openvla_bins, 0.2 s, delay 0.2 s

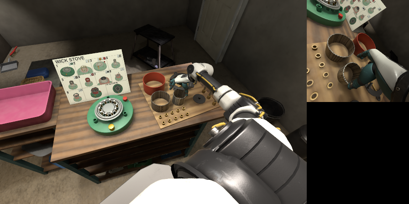R 160 -71 894, 0 62 78, -84 -43 34, 96, tips 15 -9 124, 24 102 126, 6 103 125, -10 40 66, -21 39 59. Base. Head -39 52. Camera 775, 0 -62 -79

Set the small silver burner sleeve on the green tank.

128 128 128 128 128 128 255 128 128 128 128 128 128 128 128 128 128 128 128 128 128 128 128 128 128 128 128
